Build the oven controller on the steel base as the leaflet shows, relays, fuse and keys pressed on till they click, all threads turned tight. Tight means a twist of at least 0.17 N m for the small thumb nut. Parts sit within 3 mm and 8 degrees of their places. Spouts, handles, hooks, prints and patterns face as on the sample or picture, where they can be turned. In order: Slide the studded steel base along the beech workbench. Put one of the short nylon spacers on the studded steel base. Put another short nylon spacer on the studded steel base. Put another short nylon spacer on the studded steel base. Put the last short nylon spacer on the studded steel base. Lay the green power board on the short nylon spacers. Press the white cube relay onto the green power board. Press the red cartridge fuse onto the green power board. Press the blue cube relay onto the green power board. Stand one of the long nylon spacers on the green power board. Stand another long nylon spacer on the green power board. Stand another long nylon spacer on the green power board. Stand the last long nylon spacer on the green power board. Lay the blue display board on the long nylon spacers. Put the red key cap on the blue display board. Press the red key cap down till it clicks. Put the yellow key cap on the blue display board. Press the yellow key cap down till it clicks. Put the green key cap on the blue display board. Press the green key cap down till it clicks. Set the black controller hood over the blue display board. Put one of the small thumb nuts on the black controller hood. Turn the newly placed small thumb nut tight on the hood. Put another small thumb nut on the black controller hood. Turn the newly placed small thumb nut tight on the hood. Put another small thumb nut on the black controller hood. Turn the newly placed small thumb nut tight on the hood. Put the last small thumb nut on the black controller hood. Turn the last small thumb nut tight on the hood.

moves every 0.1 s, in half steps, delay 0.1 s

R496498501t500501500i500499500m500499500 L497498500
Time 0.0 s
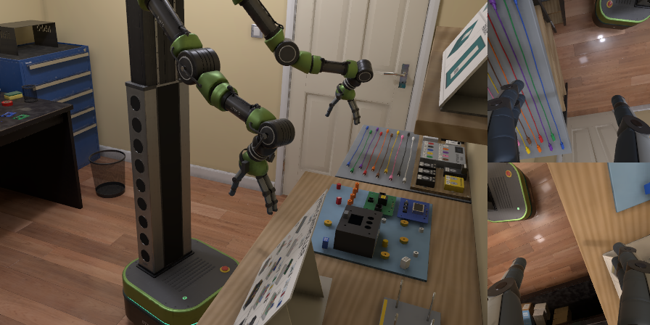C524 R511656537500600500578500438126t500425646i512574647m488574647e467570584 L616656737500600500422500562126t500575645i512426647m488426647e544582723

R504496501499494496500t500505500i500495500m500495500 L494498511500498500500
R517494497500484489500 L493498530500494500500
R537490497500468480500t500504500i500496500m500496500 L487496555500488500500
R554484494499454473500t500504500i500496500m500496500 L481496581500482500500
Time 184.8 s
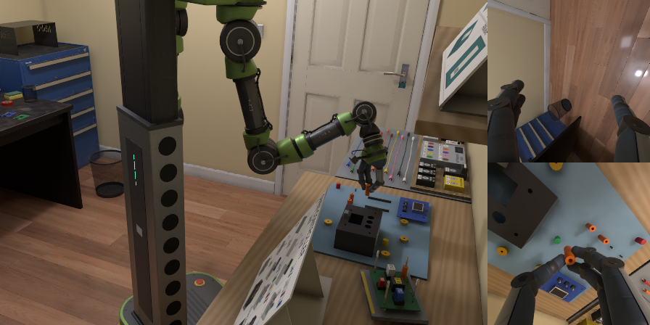C524 R607660568504600508460494591002t500489645i512512647m488504645e520641584 L394711778518574565475567430126t500575645i512426647m488426647e428643679

R502488360501500502500
R504488359
R504488359
R504488359498500501500
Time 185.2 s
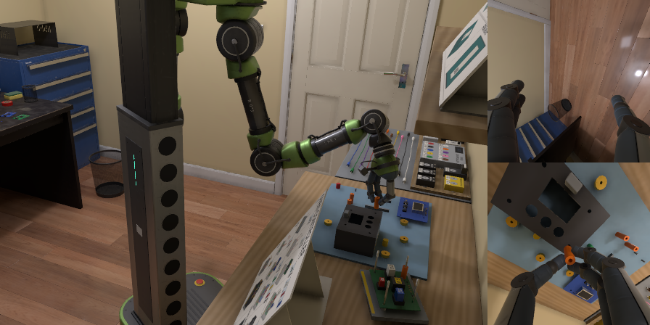C524 R608659543503600509460493591002t500489645i512512647m488504645e525639577 L394711778518574565475567431126t500575645i512426647m488426647e428643679

R502488360
R502488360
R502488360500500500500
R502486360
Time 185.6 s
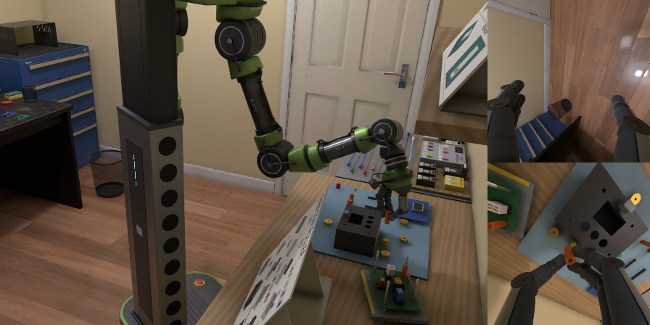C524 R609657519502600509460492591002t500489645i512512647m488504645e532636567 L394711778518574565475567431126t500575645i512426647m488426647e428643679

R504486359500500500500t500503499i500492497
R502488360
R503488361501500502500
R503488361
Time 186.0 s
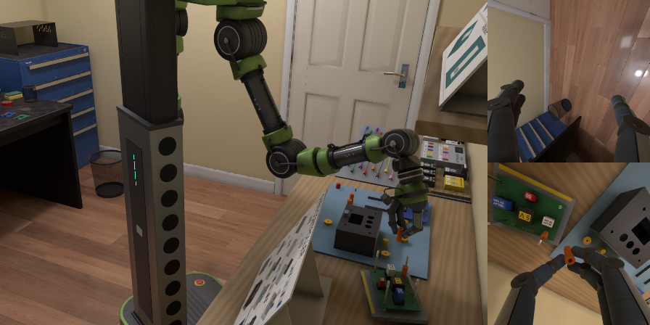C524 R610655495501599510460491591002t500489645i512512647m488504645e538629554 L394711778518574565475567431126t500575645i512426647m488426647e428643679

R503486361
R502490365
R501494380
R500508415
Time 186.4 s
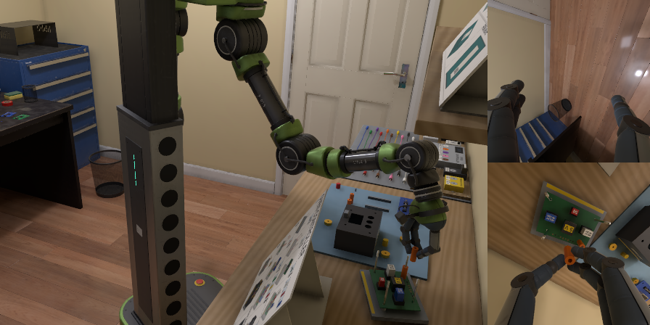C524 R611654471501599511460490591002t500489645i512512647m488504645e544619540 L394711778518574565475567431126t500575645i512426647m488426647e428643679

R499518453498500501500
R498518486
R499508498
hold
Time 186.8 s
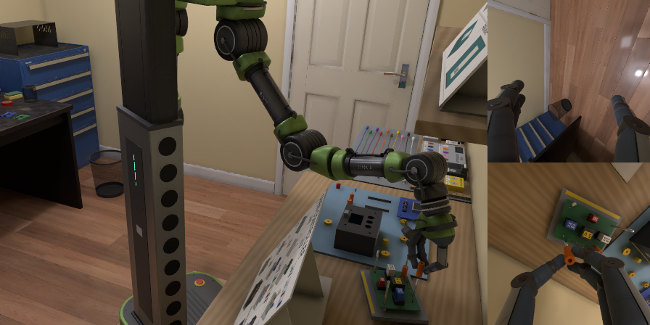C524 R611656465500599511460490591002t500489645i512512647m488504645e545615536 L394711778518574565475567431126t500575645i512426647m488426647e428643679

hold
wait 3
R497498503
R495496504
hold
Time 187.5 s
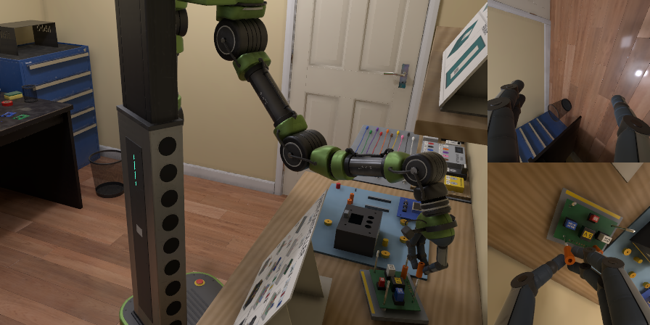C524 R611657465500599510460490591002t500489645i512512647m488504645e545616537 L394711778518574565475567431126t500575645i512426647m488426647e428643679

hold
hold
R499506498499500498500
R500512497497500500500
R499518498
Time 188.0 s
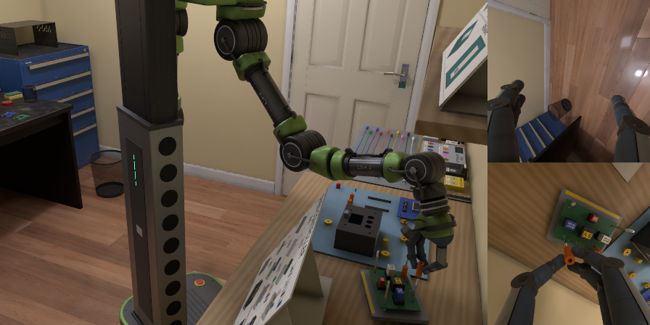C524 R611657465500600510460491591002t500489645i512512647m488504645e545616537 L394711778518574565475567431126t500575645i512426647m488426647e428643679

R499520498
R497536500
R498552501
R498568501
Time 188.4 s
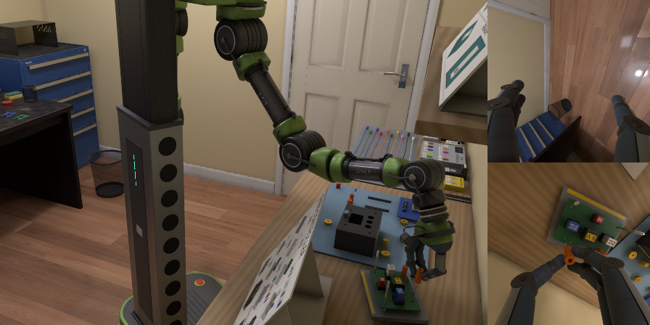C524 R611663465500600509460491591002t500489645i512512647m488504645e544617538 L394711778518574565475567431126t500575645i512426647m488426647e428643679

R498572501499500498500
R498562501
R498544501t500502499i500494497
R498522501t500501500i500498499
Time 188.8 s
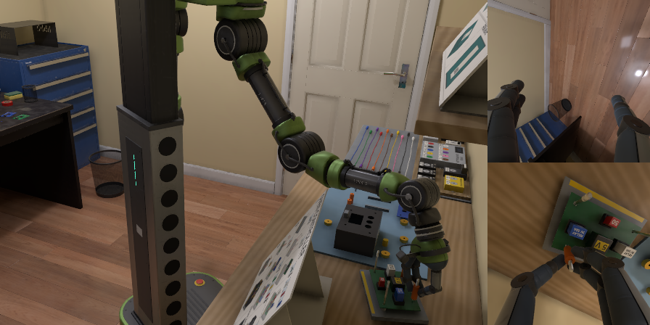C524 R611675465500600509460492591002t500488645i512512647m488504645e544618538 L394711778518574565475567431126t500575645i512426647m488426647e428643679

Rt500499500i500501500m500501500
Rt500498500i500502500m500503500
Rt500497500i500503500m500504500
R497498500t500496500i500504500m500505500
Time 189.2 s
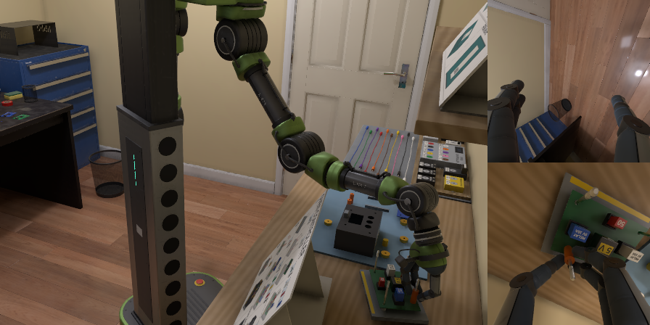C524 R611676465500600509460492591007t500486645i512514647m488506645e544618538 L394711778518574565475567431126t500575645i512426647m488426647e428643679

Rm500508501
Rm500507501
Ri500500499m500506501
hold
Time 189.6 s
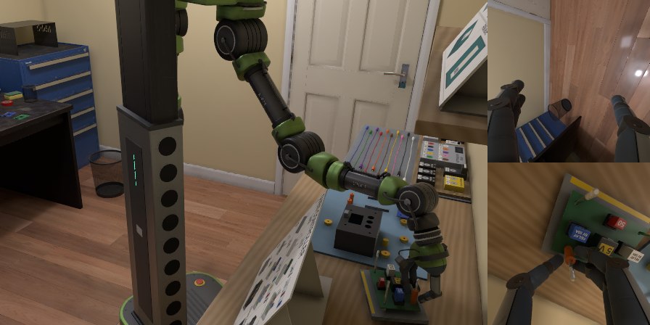C524 R611676465500600509460492591015t500483645i512517647m488515646e544618538 L394711778518574565475567431126t500575645i512426647m488426647e428643679

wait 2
R498482501
R498462501
R497430503
R495408507t500498500i500502500m500502500
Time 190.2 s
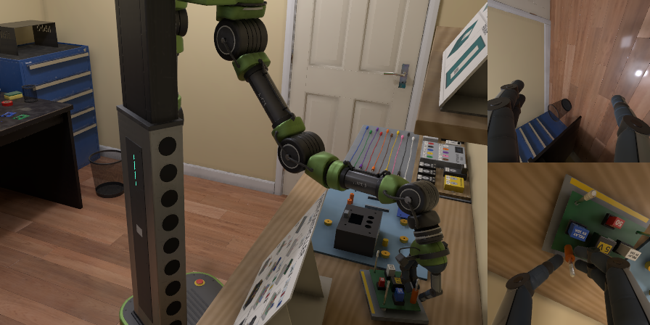C524 R611672465500600509460492591016t500483645i512516646m488516646e544618538 L394711778518574565475567431126t500575645i512426647m488426647e428643679

R496402520
R495412537500502500500
R495436561
R492458582
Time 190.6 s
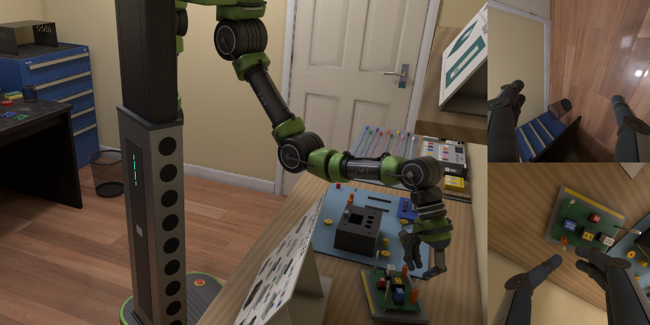C524 R610657469501600508460493591019t500481645i512518646m488517646e544619541 L394711778518574565475567431126t500575645i512426647m488426647e428643679

R492482606500502500500
R488500623
R487514634502504499500
R487518637502504499500
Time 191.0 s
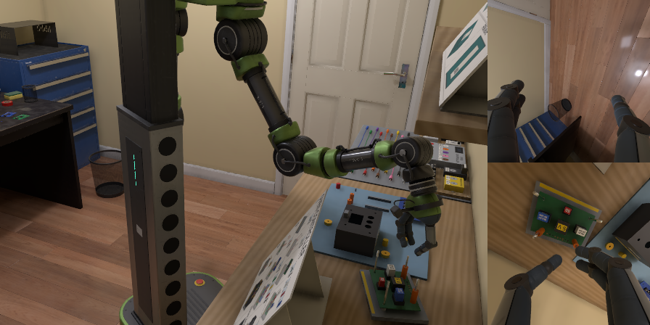C524 R609654487501600508461493592020t500481645i512518646m488518646e539628553 L394711778518574565475567431126t500575645i512426647m488426647e428643679

R488520638500504497500
R490518637
R488520638502502499500
R490518637502502499500
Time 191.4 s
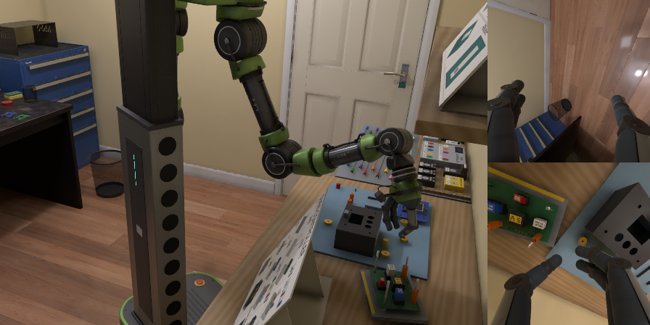C524 R608657511503600507463494593020t500481645i512518646m488518646e531636566 L394711778518574565475567430126t500575645i512426647m488426647e428643679

R488520635502504499500
R488520635
R487520637500504500500
R488520638
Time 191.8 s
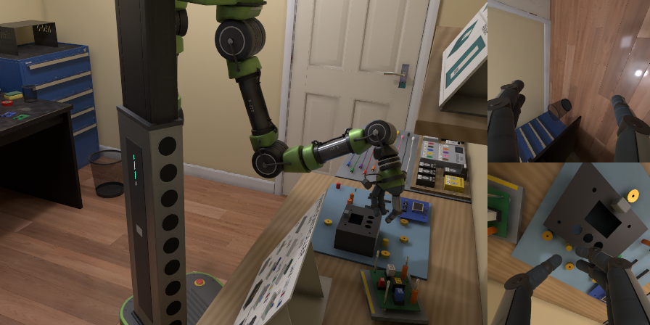C524 R606661535504600507465495593020t500481645i512518646m488518646e523640576 L394711778518574565475567430126t500575645i512426647m488426647e428643679

R490520637500504497500
R488520635
R488518635
R488518635502502499500
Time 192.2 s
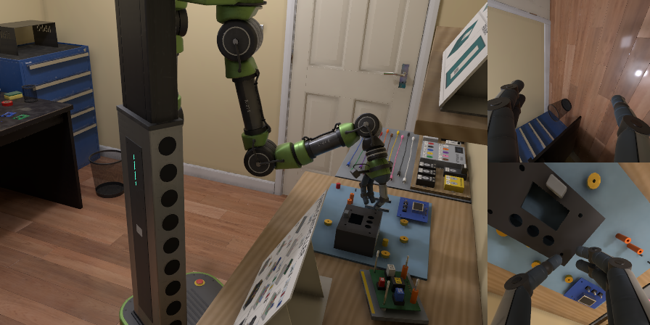C524 R604665559505600506467496594020t500481645i512518646m488518646e516642583 L394711778518574565475567430126t500575645i512426647m488426647e428643679

R488520635500504500500
R490520634
R490522628502504499500
R491524617502502499500
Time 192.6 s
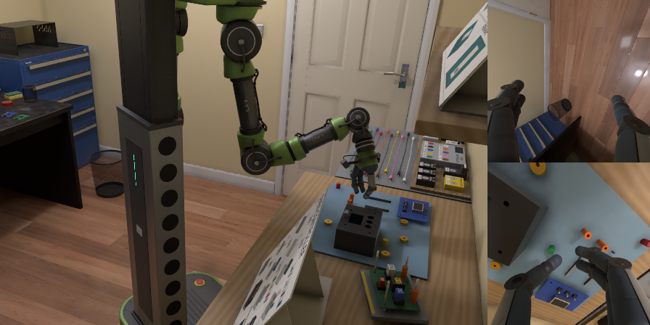C524 R603668582506600506469496595020t500481645i512518646m488518646e514642587 L394711778518574565475567430126t500575645i512426647m488426647e428643679

R492528582
R494530545
R496522514
hold
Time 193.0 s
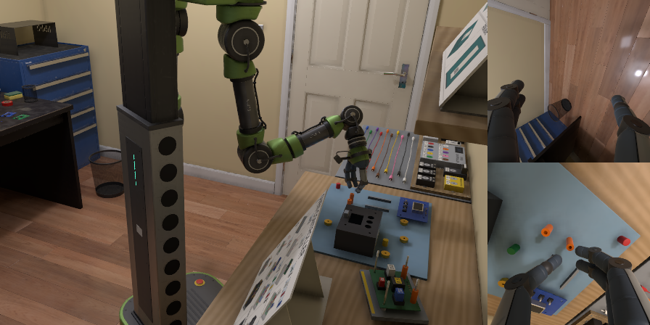C524 R602673596506600506469497595020t500481645i512518646m488518646e513642589 L394712778518574565475567430126t500575645i512426647m488426647e428643679

hold
hold
hold
hold
R500500497
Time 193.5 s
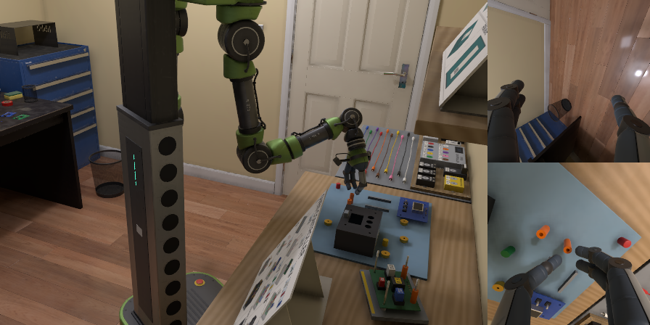C524 R602674596506600506469496595020t500481645i512518646m488518646e513642589 L394711778518574565475567430126t500575645i512426647m488426647e428643679

hold
hold
R500498497
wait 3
R496516498
R496532498
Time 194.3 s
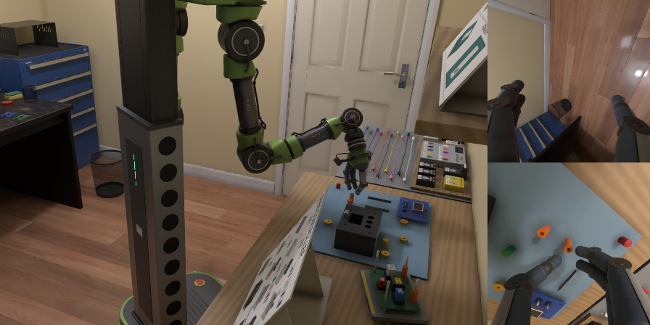C524 R602674596506600506469496595020t500481645i512518646m488518646e513642589 L394711778518574565475567430126t500575645i512426647m488426647e428643679

R496542498
R497536500
R499522498
hold
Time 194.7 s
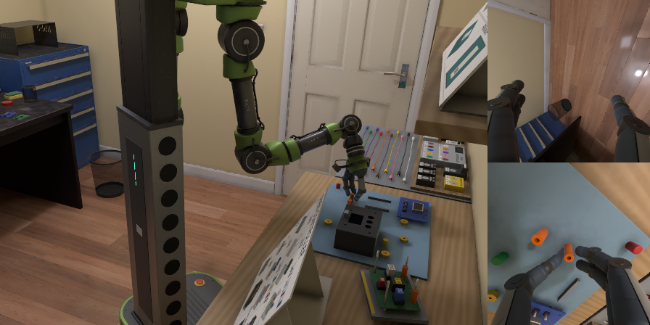C524 R602681596506600506469496595020t500481645i512518646m488518646e511643588 L394711778518574565475567430126t500575645i512426647m488426647e428643679

hold
Rt500504500i500496500m500497500
Rt500505500m500496500
Rt500505500i500495500
Rt500505500i500495500m500496500
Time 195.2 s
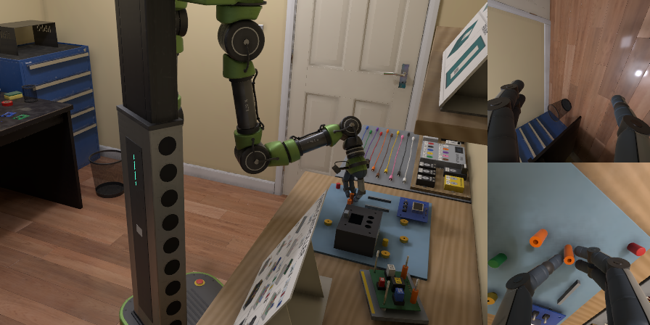C524 R602681596506600506469496595013t500485645i512515646m488515646e511643588 L394711778518574565475567430126t500575645i512426647m488426647e428643679

Rt500505500i500495500m500496500
Rt500505500i500498500m500496500
Rt500499500i500500499m500496501
Rt500499499i500500499m500496500
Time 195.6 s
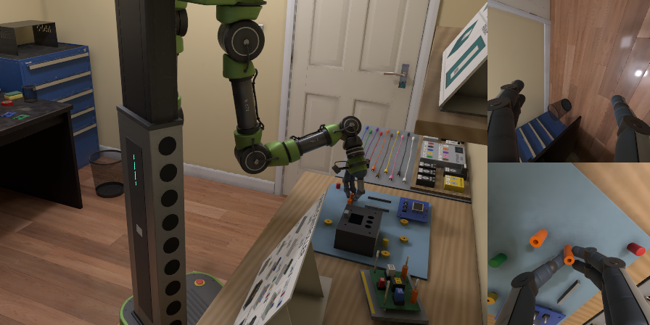C524 R602681596506600506469496595006t500489646i512513647m488511646e511643588 L394711778518574565475567430126t500575645i512426647m488426647e428643679

Rm500495500
Rt500503499i500499500m500499499
Rt500506498i500496499m500498499
Rt500507498m500498498
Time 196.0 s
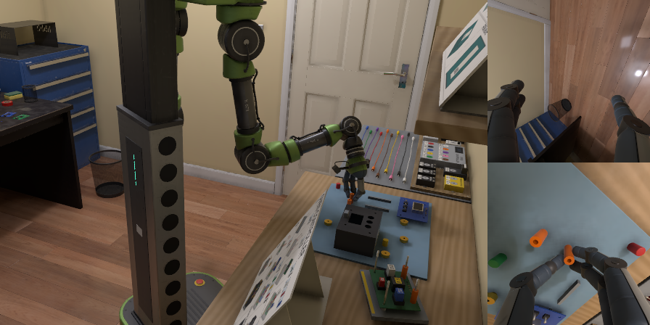C524 R602681596506600506469496595005t500488645i512514647m488507646e511643588 L394711778518574565475567430126t500575645i512426647m488426647e428643679

Ri500495498m500498499
Rt500503499i500494498
hold
hold
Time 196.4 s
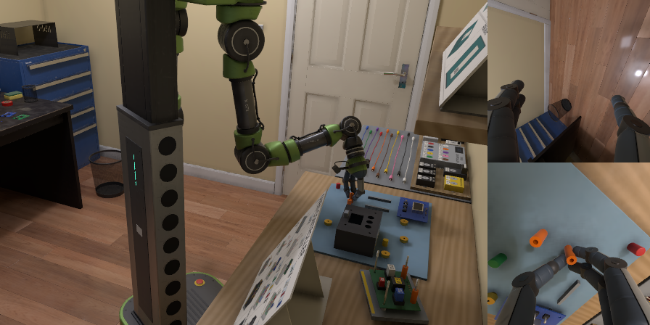C524 R602681596506600506469496595002t500491645i512514647m488505645e511643588 L394711778518574565475567430126t500575645i512426647m488426647e428643679

R499484498
R497466497
R498440491
R497424481
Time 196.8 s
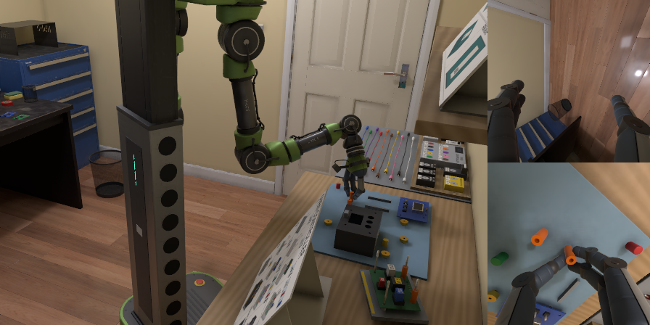C524 R601678596506600506469496595002t500490645i512514647m488505645e512643588 L394711778518574565475567430126t500575645i512426647m488426647e428643679

R495420461
R495430440
R492450412
R492468390501500502500
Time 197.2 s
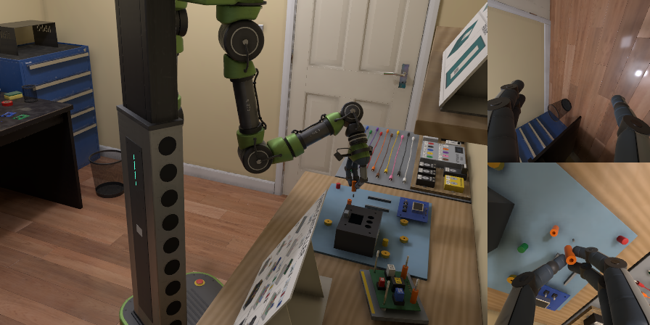C524 R601665589507600506469496595002t500490645i512514647m488505645e514642588 L394711778518574565475567430126t500575645i512426647m488426647e428643679

R490482373
R490488368501500502500
R489492366501500502500
R489492366501500502500
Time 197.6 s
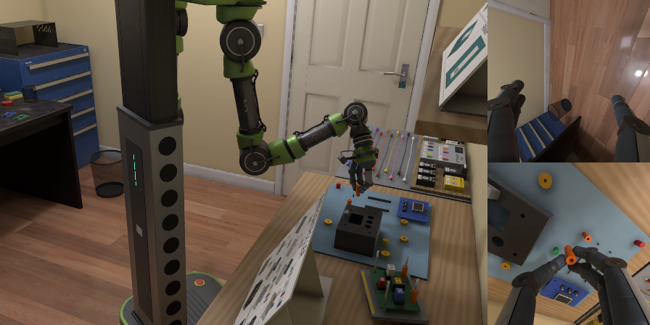C524 R599662568505600508469494595002t500490645i512514647m488505645e514642584 L394711778518574565475567430126t500575645i512426647m488426647e428643679

R490490365i500493497
R490490365500500503500
R489490366
R488490365
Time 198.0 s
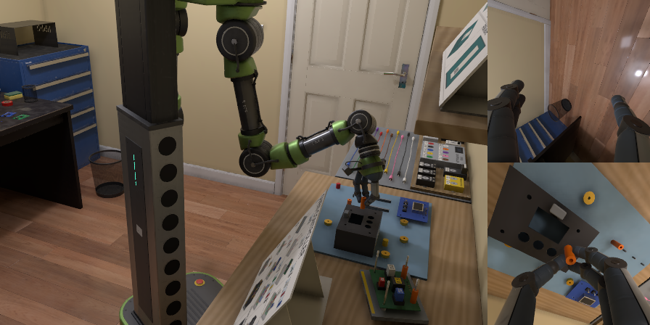C524 R598660545504600509469493595002t500490645i512513646m488505645e517642579 L394711778518574565475567430126t500575645i512426647m488426647e428643679

R488490365501502502500
R488490365
R490490365
R489490366500500500500
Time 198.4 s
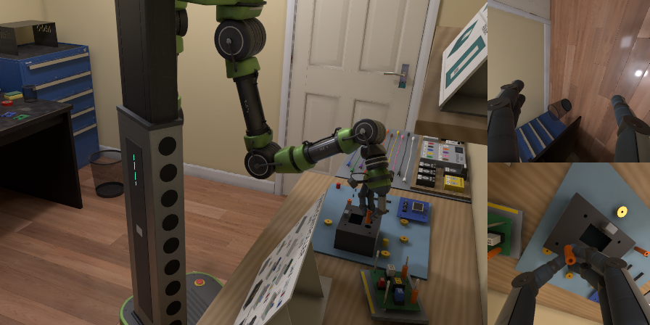C524 R596659521503599510470491595002t500490645i512513646m488505645e523639570 L394711778518574565475567431126t500575645i512426647m488426647e428643679

R490490370
R489492379500500503500
R491492404
R494494433
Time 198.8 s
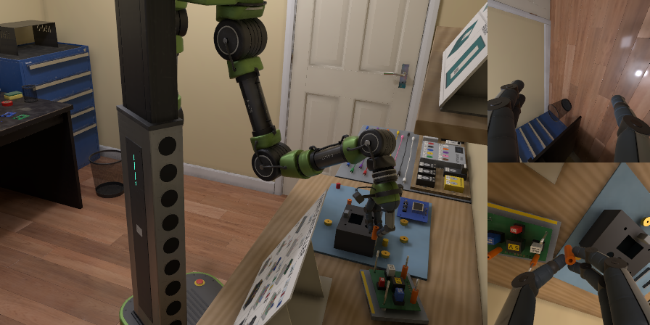C524 R595657499502599511470490595002t500490645i512513646m488505645e529635559 L394711778518574565475567431126t500575645i512426647m488426647e428643679

R495496464
hold
hold
hold
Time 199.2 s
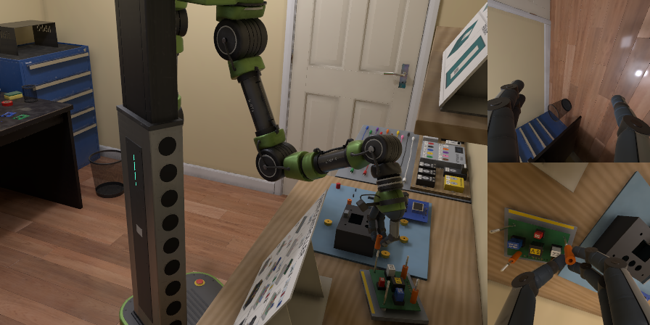C524 R594657493502599510470491595002t500490645i512513646m488505645e530634557 L394711778518574565475567431126t500575645i512426647m488426647e428643679

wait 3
R498498501
R497498503
hold
R497500503
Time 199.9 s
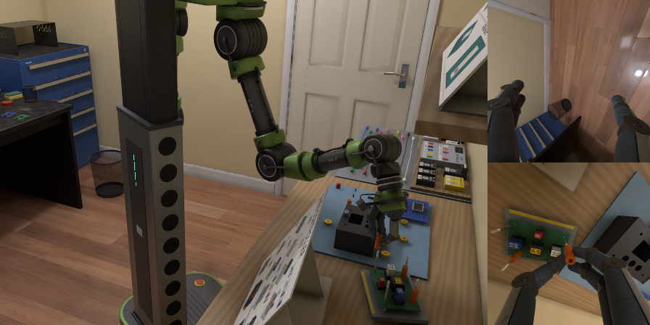C524 R594657493502599510470491595002t500490645i512513646m488505645e529634557 L394711778518574565475567431126t500575645i512426647m488426647e428643679

R498500501
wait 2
R502504499503500497500
R505512496503500495500
R505516496
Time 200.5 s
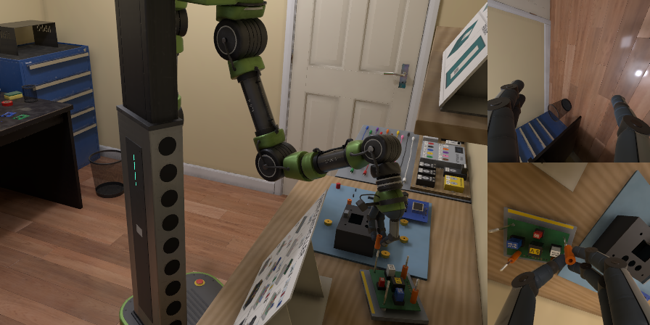C524 R595658493503599511470490595002t500490645i512513646m488505645e529634557 L394711778518574565475567431126t500575645i512426647m488426647e428643679

R502522499
R500534500
R498552501
R497568500
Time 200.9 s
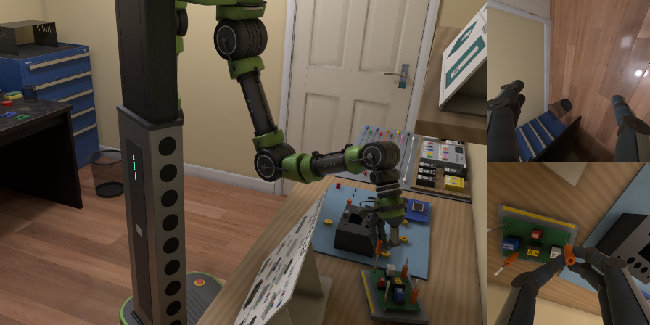C524 R595664493504599512470490595002t500490645i512513646m488505645e528635558 L394711778518574565475567431126t500575645i512426647m488426647e428643679

R497576500
R497564500
R498546501t500502499i500495498
R498522501t500501500i500498500
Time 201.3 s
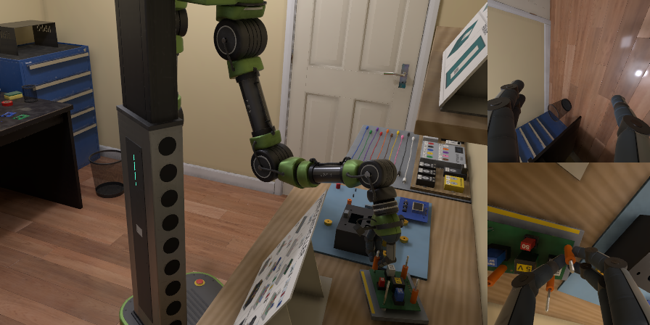C524 R595675493504599512470490595002t500490645i512513646m488505645e526636560 L394711778518574565475567431126t500575645i512426647m488426647e428643679

Rt500499500i500501500m500501500
Rt500498500i500502500m500503500
Rt500497500i500503500m500504500
Rt500496500i500504500m500505500
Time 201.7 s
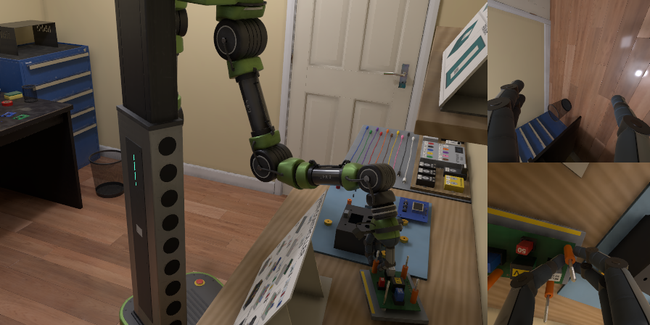C524 R595676493504599512470490595007t500487645i512515647m488507645e526636560 L394711778518574565475567431126t500575645i512426647m488426647e428643679

Ri500503500m500505501
Rt500497500i500499500m500506501
Rm500505501
Ri500499500m500504501
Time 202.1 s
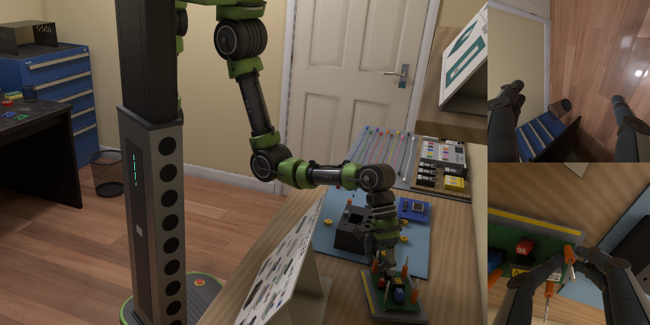C524 R595676493504599512470490595014t500484645i512516647m488513646e525636560 L394711778518574565475567431126t500575645i512426647m488426647e428643679

Rt500499500
hold
Rm500501500
hold
R499496498m500501500
R499484498
R499464498
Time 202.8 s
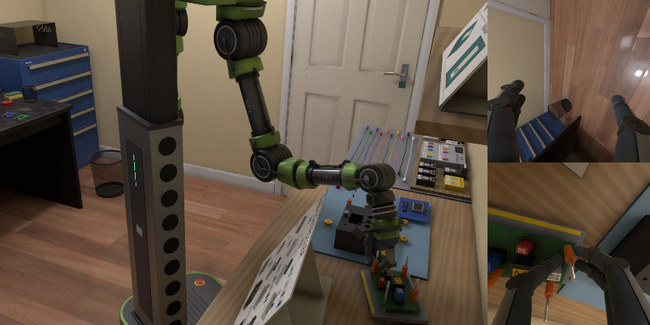C524 R595676493504599512470490595016t500483645i512516647m488516646e526636560 L394711778518574565475567431126t500575645i512426647m488426647e428643679

R498434501
R500410506t500498500i500502500m500502500
R499406517498498501500
R498416534497496503500
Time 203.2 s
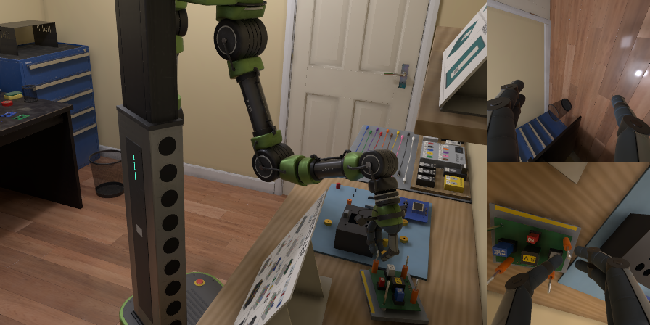C524 R595663493504599511470491595019t500481645i512518647m488517646e528635559 L394711778518574565475567431126t500575645i512426647m488426647e428643679

R499438557495496504500
R501460579494494505500
R502488602492494507500
R502508621491492508500
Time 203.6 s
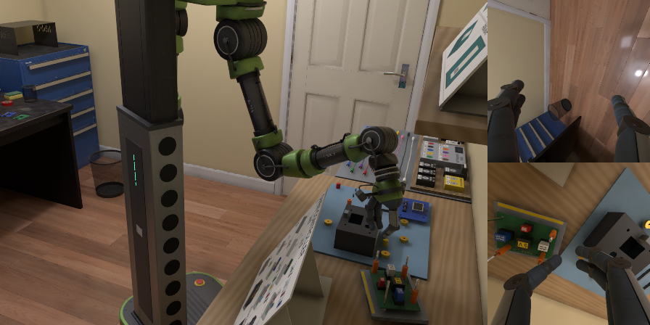C524 R595654505501600507467493594020t500481645i512518647m488518646e527637564 L394711778518574565475567431126t500575645i512426647m488426647e428643679

R501520632489492509500
R501524635488490508500
R501526635488490508500
R501528635488490508500
